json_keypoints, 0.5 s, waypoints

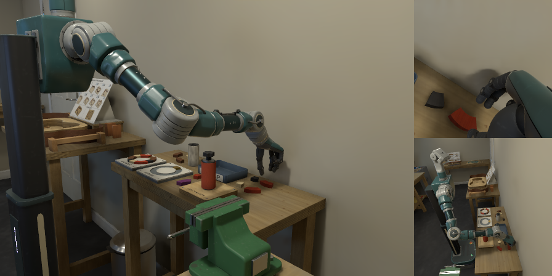R 558 -454 64, 4 -2 -100, 99 -16 4, 39, tips 15 20 124, 24 74 125, 6 74 125, -10 40 66, -21 39 59. Camera -436 -1062 432, 72 66 -22, 68 -74 1
{"arm": {"points": [553.6, -452.0, 183.7, 529.2, -449.5, 62.6, 587.4, -458.7, 65.0], "thumb": [15.3, 19.8, 124.3], "index": [23.6, 73.5, 125.4], "middle": [6.0, 74.1, 125.3], "ring": [-10.0, 40.0, 66.0], "little": [-21.4, 39.3, 59.3]}}

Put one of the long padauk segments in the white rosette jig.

{"arm": {"points": [555.5, -454.1, 159.1, 528.5, -450.2, 38.4, 588.3, -459.7, 39.9], "thumb": [15.2, 18.6, 124.3], "index": [23.7, 74.0, 125.5], "middle": [6.0, 73.7, 124.9], "ring": [-10.0, 40.1, 66.4], "little": [-21.0, 39.3, 59.6]}}
